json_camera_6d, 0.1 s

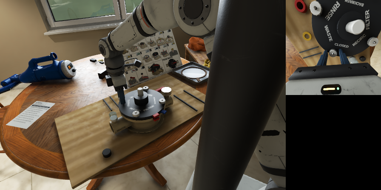R -91 13 704, 9 82 57, 32 52 -79, 37. Base. Camera 529, -10 -81 -57
{"arm": {"position": [-0.091, 0.013, 0.704], "rotation": [0.943, -0.253, 0.218, 0.323, 0.520, -0.791], "gripper": 0.037}, "base": [0.000, 0.000, 0.000]}

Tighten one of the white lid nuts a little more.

{"arm": {"position": [-0.091, 0.013, 0.704], "rotation": [0.943, -0.252, 0.215, 0.320, 0.521, -0.791], "gripper": 0.037}, "base": [0.000, 0.000, 0.000]}
